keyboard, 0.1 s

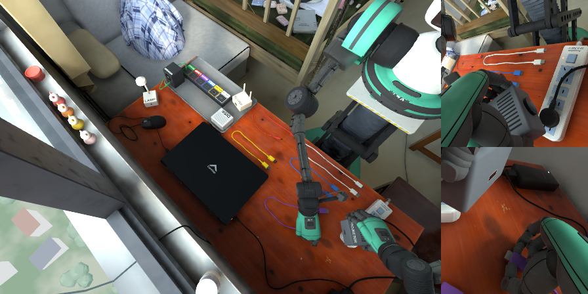R 299 877 50, 18 98 -2, -1 -2 -100, 7, tips 19 31 107, 18 61 109, 7 45 62, -10 43 55, -22 42 50. L 420 758 38, -2 100 -1, -4 -1 -100, 69, tips 15 -6 124, 21 -90 126, 4 -90 125, -13 -90 122, -28 -92 108. Base. Camera 878, -3 91 41, 100 3 0

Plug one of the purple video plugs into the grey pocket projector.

R> d1 f2 x7 L> x15
